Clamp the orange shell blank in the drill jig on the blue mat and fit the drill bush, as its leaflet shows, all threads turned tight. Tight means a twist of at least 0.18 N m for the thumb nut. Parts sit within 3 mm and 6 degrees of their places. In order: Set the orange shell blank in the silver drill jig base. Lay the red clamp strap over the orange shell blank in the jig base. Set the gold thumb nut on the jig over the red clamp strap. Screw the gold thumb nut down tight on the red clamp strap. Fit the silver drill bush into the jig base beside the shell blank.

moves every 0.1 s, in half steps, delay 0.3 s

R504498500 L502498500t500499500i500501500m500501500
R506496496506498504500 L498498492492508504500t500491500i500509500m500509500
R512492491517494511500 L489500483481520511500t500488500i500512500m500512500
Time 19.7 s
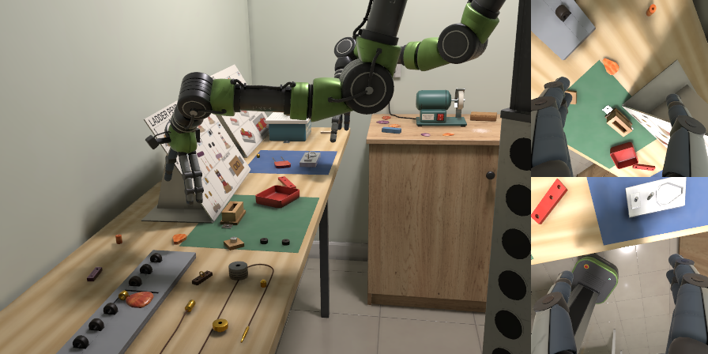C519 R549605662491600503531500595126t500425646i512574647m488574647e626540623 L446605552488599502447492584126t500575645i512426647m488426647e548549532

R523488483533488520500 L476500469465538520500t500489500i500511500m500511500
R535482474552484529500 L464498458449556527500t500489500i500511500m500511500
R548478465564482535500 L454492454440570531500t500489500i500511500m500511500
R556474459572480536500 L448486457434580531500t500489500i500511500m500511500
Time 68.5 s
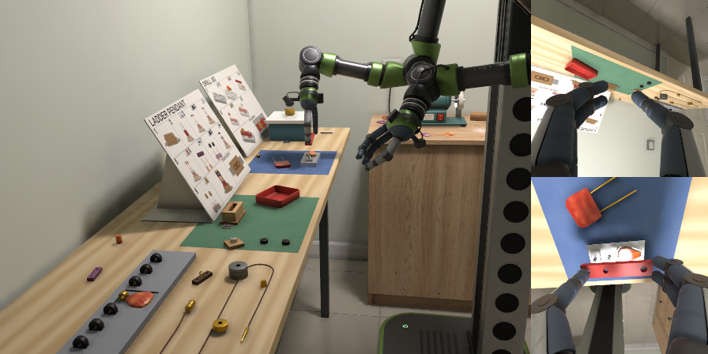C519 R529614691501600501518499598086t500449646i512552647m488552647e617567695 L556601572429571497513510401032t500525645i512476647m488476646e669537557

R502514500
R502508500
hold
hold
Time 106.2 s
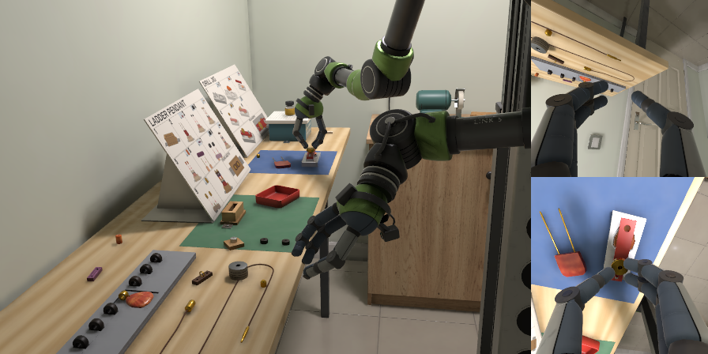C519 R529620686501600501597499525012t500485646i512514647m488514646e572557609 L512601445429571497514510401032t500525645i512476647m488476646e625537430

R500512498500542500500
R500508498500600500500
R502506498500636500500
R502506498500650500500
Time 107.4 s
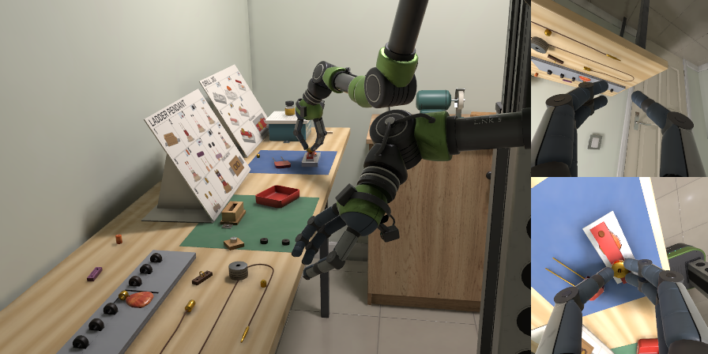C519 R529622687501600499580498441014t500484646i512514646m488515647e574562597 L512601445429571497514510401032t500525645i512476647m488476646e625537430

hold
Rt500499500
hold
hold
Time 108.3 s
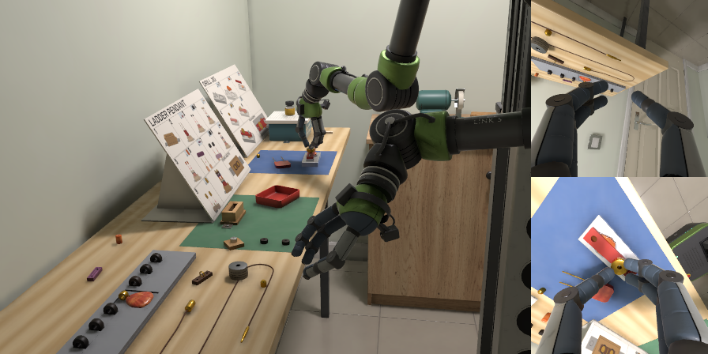C519 R529620687501600500573499431013t500484645i512514647m488515646e574563594 L512601445429571497514510401032t500525645i512476647m488476646e625537430

R500496500500350502500
R498496500500348502500
R500496498498352502500
R500504496498388502500
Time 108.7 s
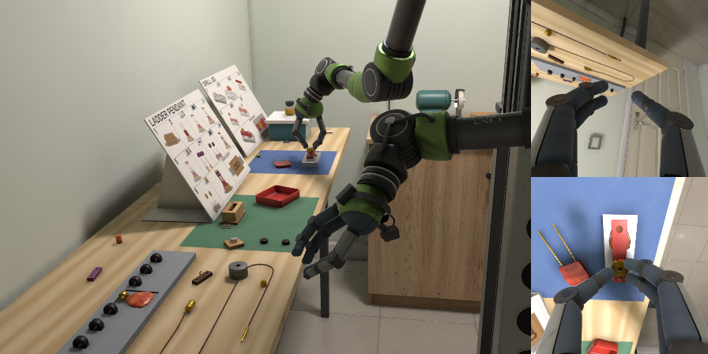C519 R529621687501600500600499505013t500484645i512514647m488515646e573559604 L512601445429571497514510401032t500525645i512476647m488476646e625537430

R500512496
R500516498498516500500
R500510498500580500500
R502506498500626500500t500500501
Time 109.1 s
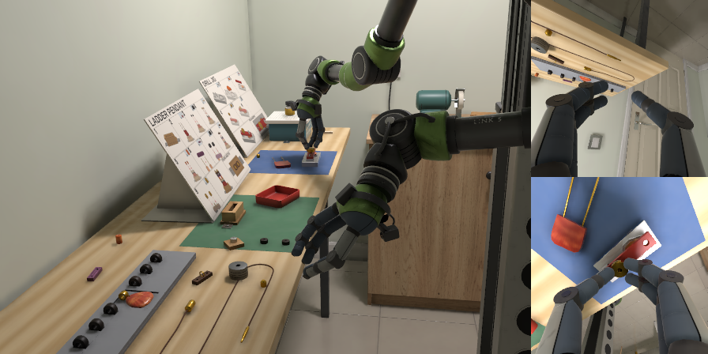C519 R529621687500600501568500573013t500484645i512514647m488515646e568550618 L512601445429571497514510401032t500525645i512476647m488476646e625537430

R502506498500646500500
R500506498500652500500m500499501
R500506498500654500500
R500506498502650502500t500501500
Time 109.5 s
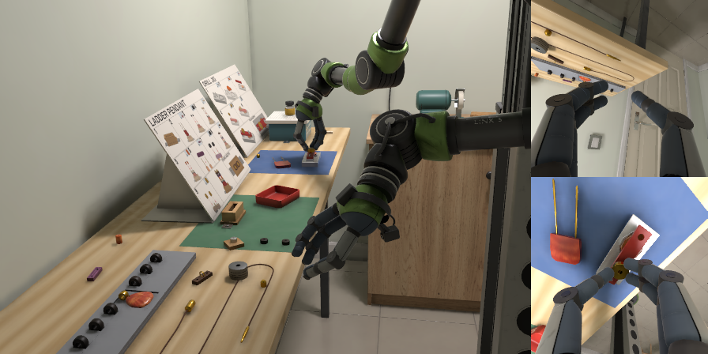C519 R529622687501600500592499540014t500484645i512514647m488515646e570553615 L512601445429571497514510401032t500525645i512476647m488476646e625537430

R500506498502646502500m500498500
R500498498504614502500
R498488498502570502500
R498486500502504502500m500497499
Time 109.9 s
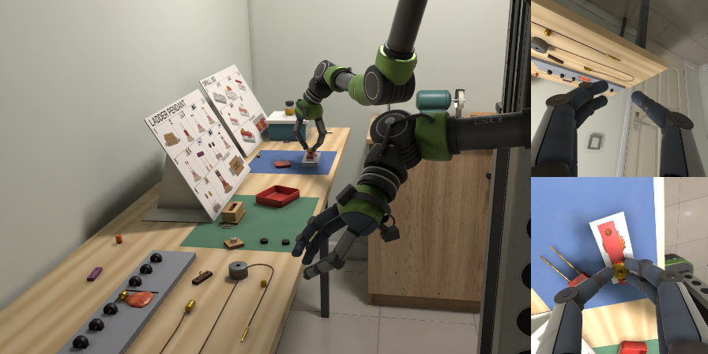C519 R529622687501600499594498465014t500484645i512515647m488516647e573561601 L512601445429571497514510401032t500525645i512476647m488476646e625537430

R500488500502440502500m500498499
R500492500502392500500m500500499
R500496498500366502500m500501500
R498498498500354502500
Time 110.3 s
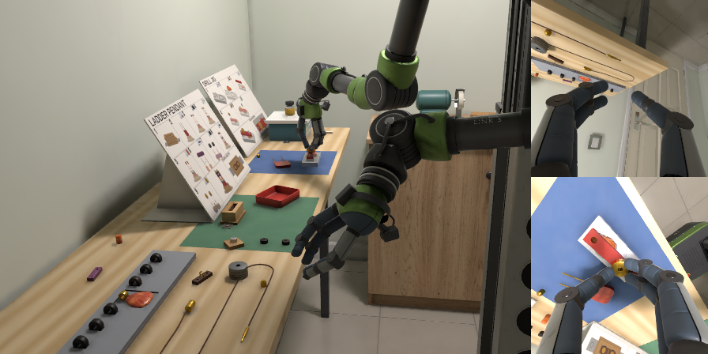C519 R529621687500600499570499429013t500484646i512515647m488514647e574563595 L512601445429571497514510401032t500525645i512476647m488476646e625537430

R498498500500350502500
R498496500500350502500
R500496500500350502500
R500500498498372502500
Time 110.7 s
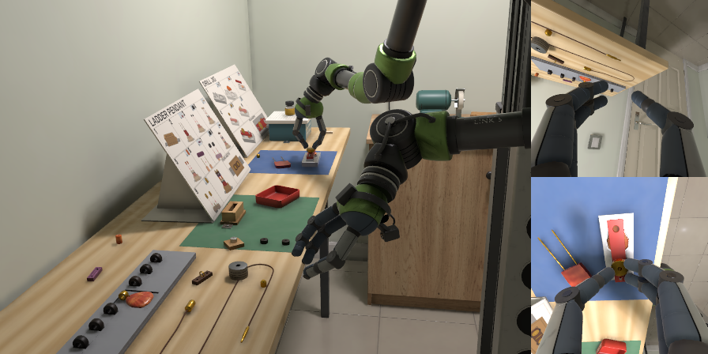C519 R529621687501600500600499497013t500485645i512515647m488514646e573560603 L512601445429571497513510401032t500525645i512476647m488476646e625537430

R500510496498416502500
R500514496498482500500
R500512498500556500500
R502508498500610498500
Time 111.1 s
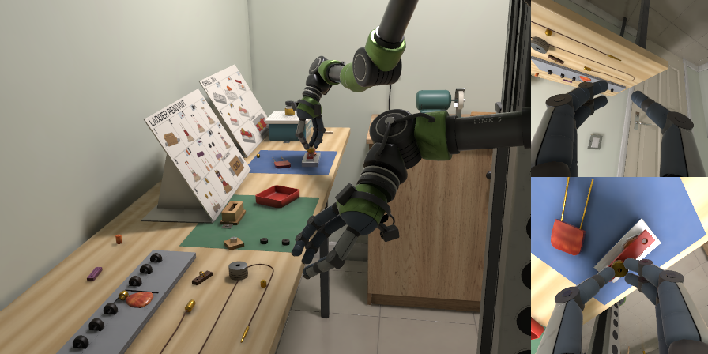C519 R529621687500600501571499570013t500485645i512515647m488514646e569551617 L512601445429571497514510401032t500525645i512476647m488476646e625537430

R502508498500640500500t500499500
R502506498500650500500
R500506500500654502500
R500506500502652502500t500500501
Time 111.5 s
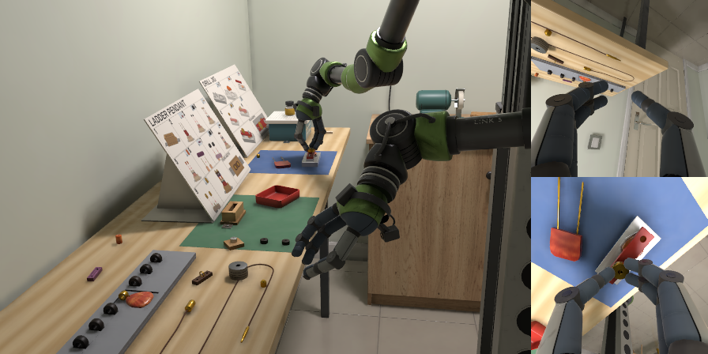C519 R529622687501600500588499547013t500485645i512515647m488515646e569552616 L512601445429571497514510401032t500525645i512476647m488476646e625537430

R500506498502648502500m500499500
R500502498504630502500
R498494500504588502500
R498486500502532502500
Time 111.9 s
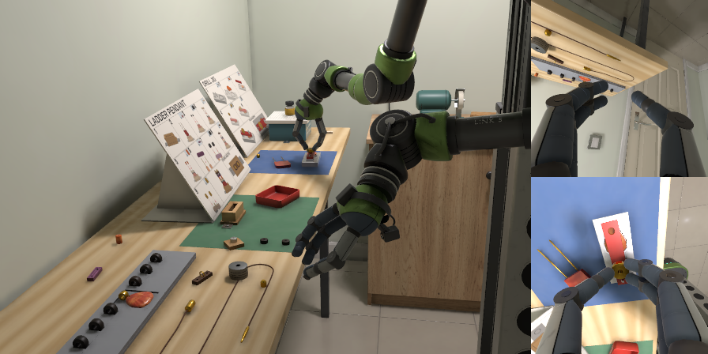C519 R529622687501600499593498463013t500484645i512515647m488515647e573560602 L512601445429571497514510401032t500525645i512476647m488476646e625537430

R500488500502464502500
R500490498500410500500
R500494498500374500500
R498496500500358502500
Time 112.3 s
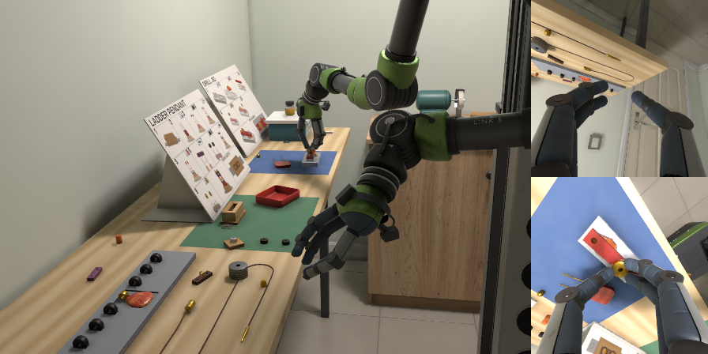C519 R529621687500600499568499427013t500484646i512515647m488514647e574563595 L512601445429571497514510401032t500525645i512476647m488476646e625537430

R498496500500352504500
R498498500500350504500
R500498500500350502500
R500498498500358502500
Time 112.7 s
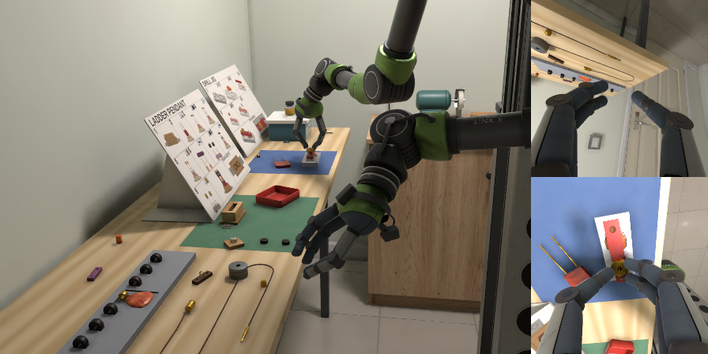C519 R529620687501600500599498488013t500484646i512515647m488514647e573560602 L512601445429571497513510401032t500525645i512476647m488476646e625537430

R500504496498398502500
R500514496498452500500
R500514498498528500500
R500510498500590498500
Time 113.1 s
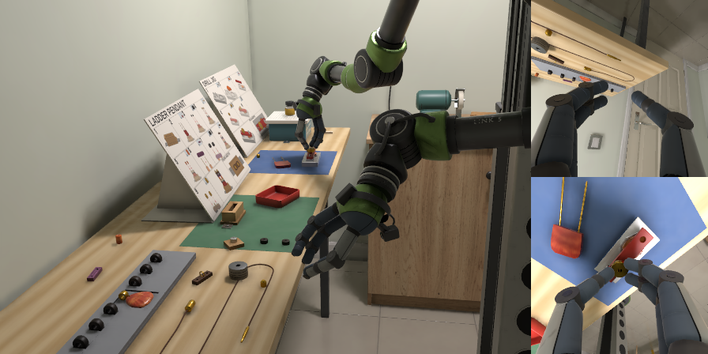C519 R529621687500600501575499566013t500484646i512515647m488514647e569552616 L512601445429571497514510401032t500525645i512476647m488476646e625537430

R502508498500632500500
R502506498500648500500t500500499
R502506498500654502500
R500506498502654502500t500501500
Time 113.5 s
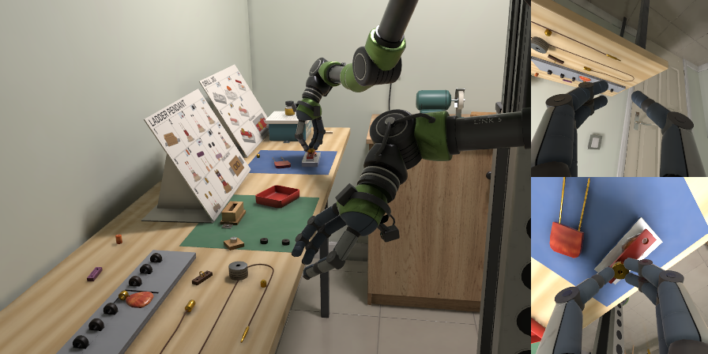C519 R529622687501600500584499554013t500484646i512515647m488515646e569551617 L512601445429571497514510401032t500525645i512476647m488476646e625537430

R500506498502650502500
R500504498502642502500
R498496500502604502500
R498488500504560502500
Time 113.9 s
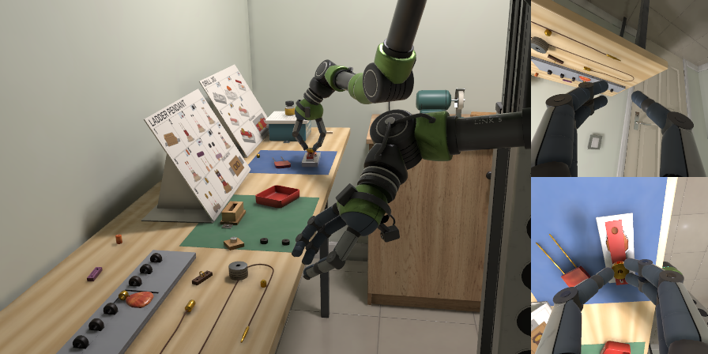C519 R529622687501600499596499471014t500484645i512515647m488515647e573560603 L512601445429571497514510401032t500525645i512476647m488476646e625537430

R498486500
R500488500502508500500t500501500
hold
hold
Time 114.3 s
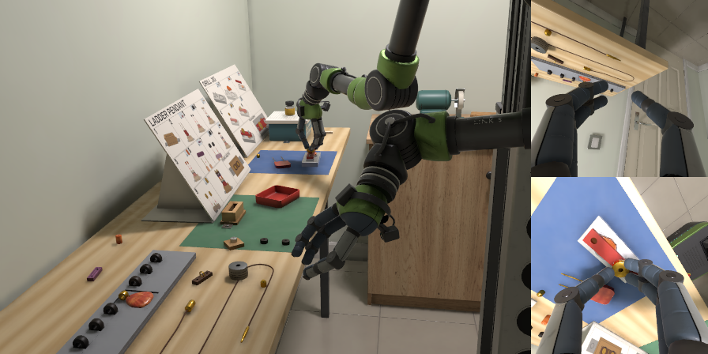C519 R529621687500600499566499425013t500484646i512515647m488515647e574563595 L512601445429571497514510401032t500525645i512476647m488476646e625537430

Rt500499500
hold
R500498498500484500500
R500500498500444500500
R500500498500402500500
